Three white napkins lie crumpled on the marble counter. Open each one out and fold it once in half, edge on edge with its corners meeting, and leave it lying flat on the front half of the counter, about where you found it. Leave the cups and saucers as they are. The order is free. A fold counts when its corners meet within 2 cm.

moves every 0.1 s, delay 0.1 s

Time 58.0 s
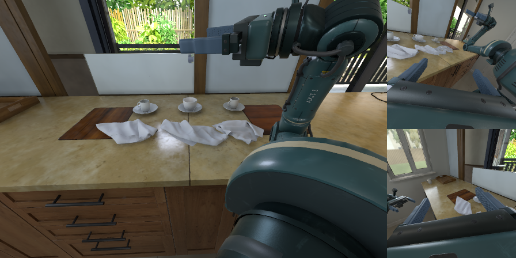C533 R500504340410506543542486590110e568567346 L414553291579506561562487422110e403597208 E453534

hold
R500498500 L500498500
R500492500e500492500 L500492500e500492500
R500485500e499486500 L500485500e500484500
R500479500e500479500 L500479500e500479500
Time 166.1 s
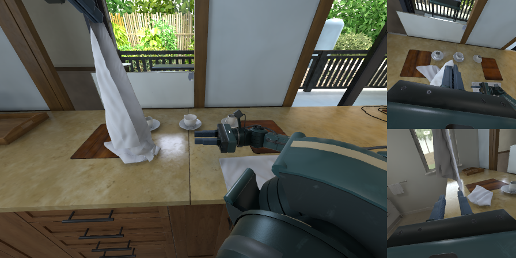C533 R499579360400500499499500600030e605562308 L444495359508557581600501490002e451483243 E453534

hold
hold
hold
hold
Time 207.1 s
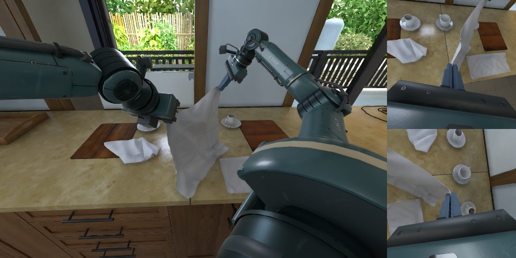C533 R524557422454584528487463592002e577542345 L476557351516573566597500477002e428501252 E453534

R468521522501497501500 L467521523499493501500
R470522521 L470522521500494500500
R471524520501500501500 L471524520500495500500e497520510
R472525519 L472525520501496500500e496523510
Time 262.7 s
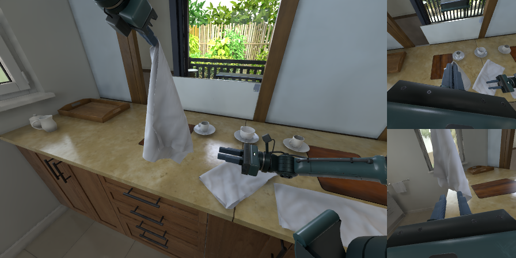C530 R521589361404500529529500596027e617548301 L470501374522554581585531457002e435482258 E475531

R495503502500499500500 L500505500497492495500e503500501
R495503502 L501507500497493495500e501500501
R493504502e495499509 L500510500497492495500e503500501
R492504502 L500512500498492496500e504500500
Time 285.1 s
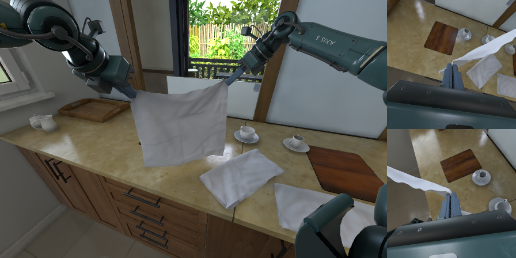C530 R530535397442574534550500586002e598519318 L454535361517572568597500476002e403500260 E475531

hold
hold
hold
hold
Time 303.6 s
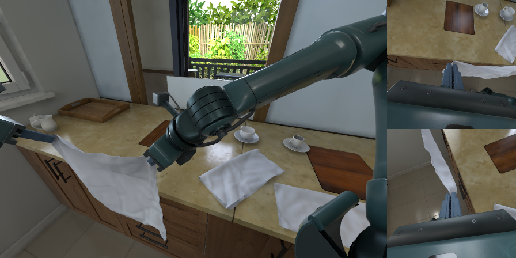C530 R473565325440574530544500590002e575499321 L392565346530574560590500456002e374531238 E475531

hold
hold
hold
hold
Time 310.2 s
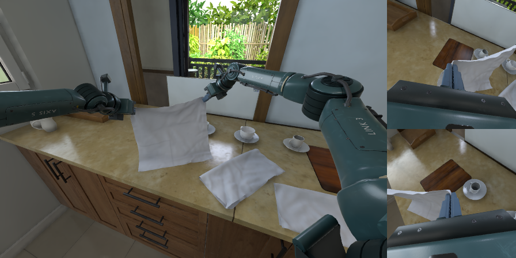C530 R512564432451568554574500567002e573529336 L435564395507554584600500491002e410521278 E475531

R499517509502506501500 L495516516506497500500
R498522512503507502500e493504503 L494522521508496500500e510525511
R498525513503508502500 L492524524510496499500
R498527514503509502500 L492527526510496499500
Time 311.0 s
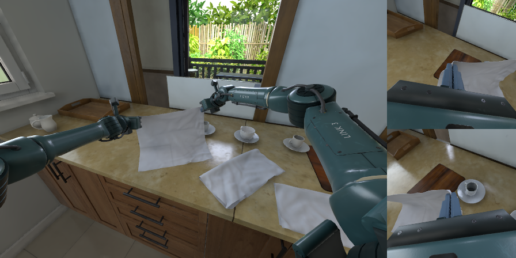C530 R510582441460562568586500551002e566534338 L430582412500534594600500500002e422545287 E475531

R500507504 L497509507503498500500
R500504502500501500500 L499502504502499500500
hold
hold
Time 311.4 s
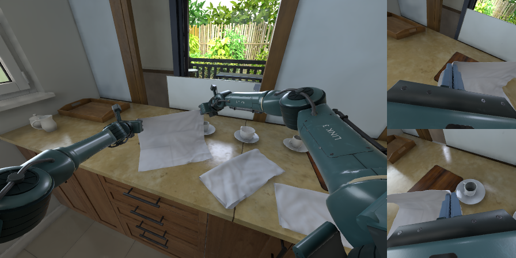C530 R510586443462560570588500547002e563536339 L429586415497529596600500503002e430553289 E475531

hold
hold
hold
hold
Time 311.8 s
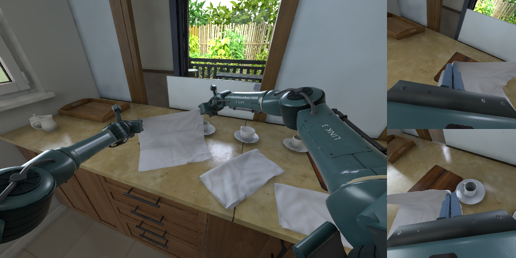C530 R509586443462560570588500547002e563536339 L429586415497529596600500503002e431553289 E475531

hold
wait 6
L500500501
Le502505499
hold
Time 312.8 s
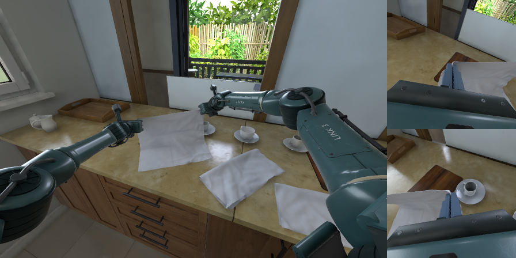C530 R510586443462560570588500547002e563536339 L429585415497529596600500503002e431554289 E475531

L499500500
L500498500501500500500e497505500
Le497507500
R500502498499500499500 L499502499500500500500
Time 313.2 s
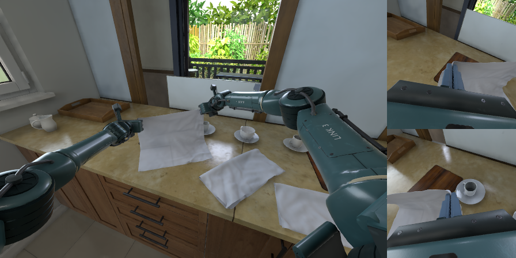C530 R510586443462560570588500547002e563536339 L429585415497529596600500503002e430555289 E475531

R501505496498499499500 L500504498499502500500
R502509492496497498500 L501508495498503500500
R503513487494495496500 L502512492497504500500
R503517482492493495500 L503517488495505500500
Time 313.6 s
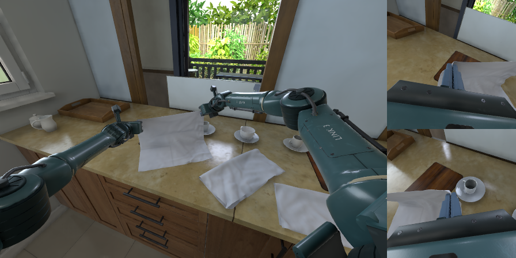C530 R510589440462565566587500550002e565537339 L429588414500531595600500500002e425556288 E475531

R505521479490492494500 L504522485493507501500
R506524476489491493500 L504524483491508501500
R506525475490490493500 L505525482489508501500
R506524475492491493500 L505525481487508502500
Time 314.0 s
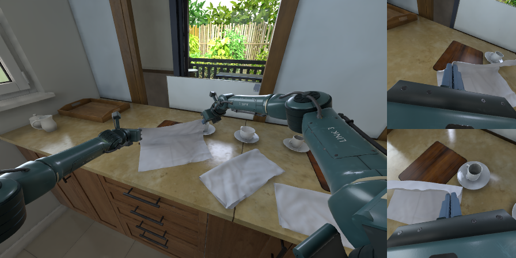C530 R512597432462575553581499559002e568538339 L430597408508540591600501491002e419556286 E475531

R505524475493491494500 L506524480486508503500
R506523476493491494500 L506523480486508504500
R507524476494491495500 L505524479485508504500
R505523477495491495500 L506523479484508504500
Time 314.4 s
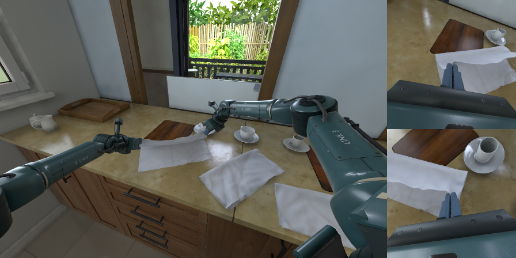C530 R515609420463585538571499571002e572541337 L433609399516560578598502478002e415558283 E475531

R506521478495492495500 L505521480485507504500
R505519480495493495500 L504518483487506503500
R504516483496494496500 L503515485489505503500
R503511488497496497500 L502511489492504502500
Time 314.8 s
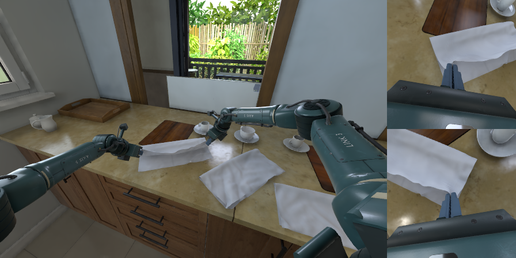C530 R517617412466590528563499578002e574543337 L434617392520575563595501469002e416559284 E475531

R502507492498497498500 L501508493495503501500
R501504496 L501505496497502501500
hold
hold
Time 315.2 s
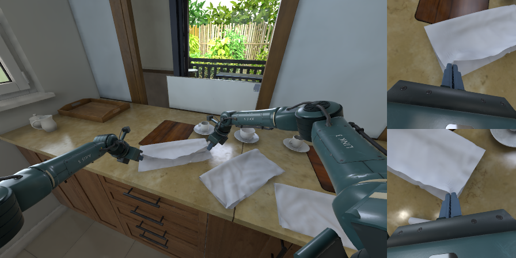C530 R518621408467591524559500581002e575543337 L435621388521581555594500465002e418559285 E475531

hold
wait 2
R501502499 L500502498
R501505497 L500505495
R502508495 L499508492
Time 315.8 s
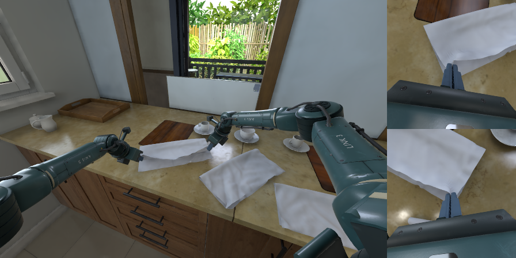C530 R519622408467591524559500581002e575544337 L435622387520581555594500465002e416559284 E475531

R503511493 L499511489
R503512493 L500512489
R502511494e502501500 L500513490
R502510495 L501511493
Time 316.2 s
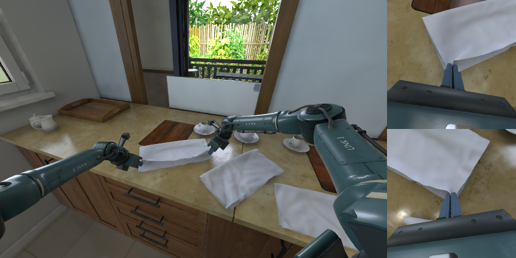C530 R520626405467591524559500581002e577545336 L435626383520581555594500465002e412560282 E475531

R501509496 L500508496
R501507497 L500506498
R501504498 L500504498
L500502499
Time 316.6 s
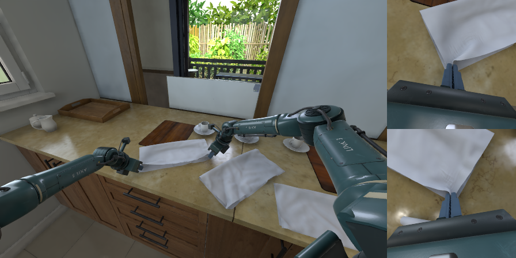C530 R520630403467591524559500581002e577546336 L435630381521581555594500465002e411562281 E475531

hold
hold
hold
R500501499 L500500496
R501501498 L500501493
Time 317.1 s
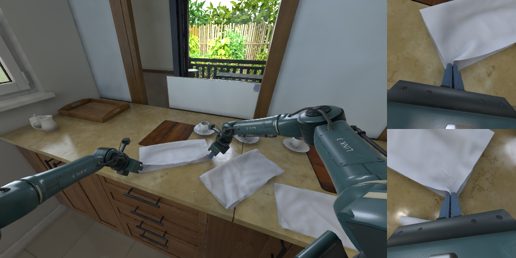C530 R520630403467591524559500581002e577546336 L435630381521581555594500465002e411562281 E475531

hold
L500500499
hold
hold
R500500499500500500510 L500499500500500500510
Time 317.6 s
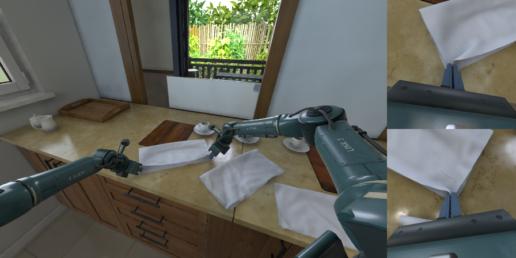C530 R520630403467591524559500581002e578546336 L435631379521581555594500465002e409561280 E475531

R500500499500500500507 L500499500500500500507
R500499500
hold
R500500500500500500509 L500499500500500500509
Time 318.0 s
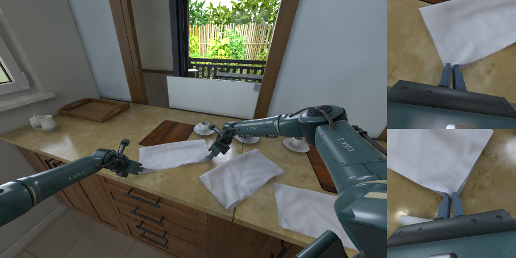C530 R520630403467591524559500581007e578546336 L435630379521581555594500465007e409561280 E475531

R500500500
R500499500 L500499500
hold
hold
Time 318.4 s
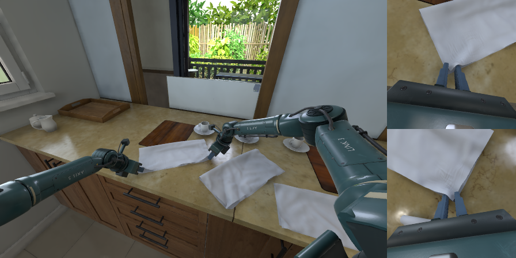C530 R520630403467591524559500581016e578546336 L435630379521581555594500465016e408561280 E475531

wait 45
R501500500500500500507 L500500500500500500507
R502497499 L499497498
R503492497500500500525 L499493496500499500525
R506483494500501500500 L497484492499499500500
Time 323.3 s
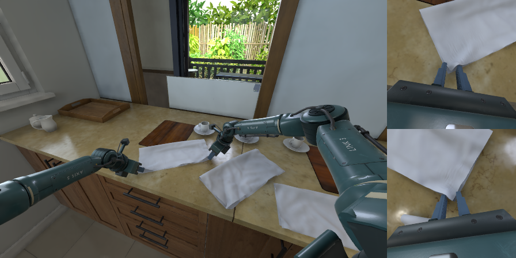C530 R521628402467591524559500581032e579545335 L435628379520581555594500465032e407560279 E475531

R509473491499502500537 L497474487497498501537
R509463489499503499500 L497463483496497502500
R509457487499504498530 L497457480495496502530
R509456486499504498500 L496455479494495502500
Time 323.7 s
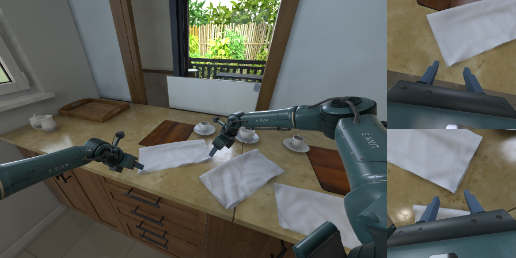C530 R524616398469592525562500578063e585539332 L434616373517583552595500469063e401551277 E475531

R508458487499504499500 L497457480493496502500
R506467490499504499500 L499466485495497501500
R504479494 L499478490497498501500
R502490497499501499500 L499490495498499501500
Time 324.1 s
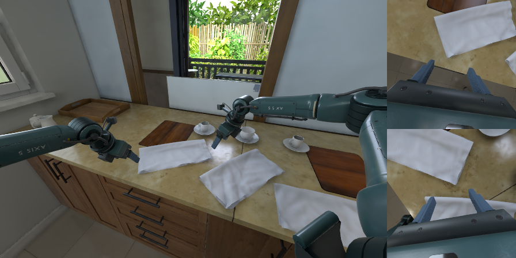C530 R528599393472593525567500575080e593532327 L433600365512587547597500475080e396537273 E475531

L500497499
R499500500500500500500
hold
hold
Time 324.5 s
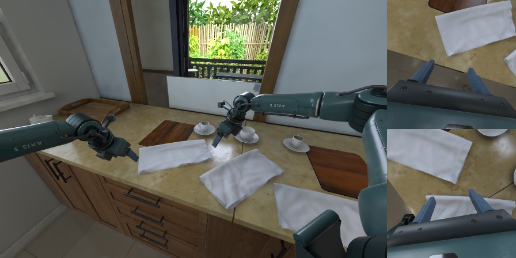C530 R528598392472593525567500574080e594532326 L433598364511588546597500475080e396535272 E475531

hold
hold
hold
hold
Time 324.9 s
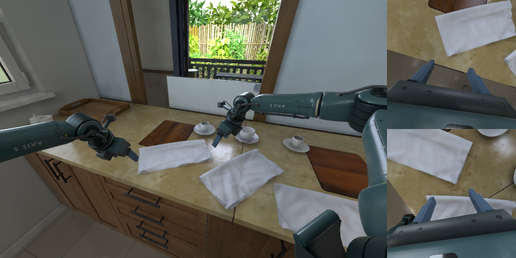C530 R528598393472593525567500574080e594532326 L433598364511588546597500475080e396535272 E475531

hold
hold
hold
hold
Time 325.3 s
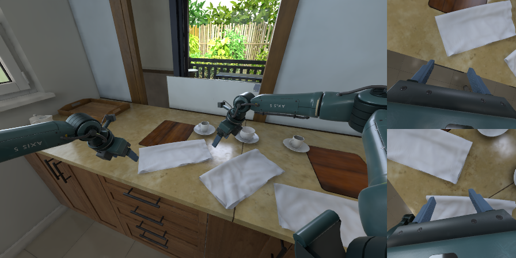C530 R528598393472593525567500574080e594532326 L433598364511588546597500475080e396535272 E475531

done
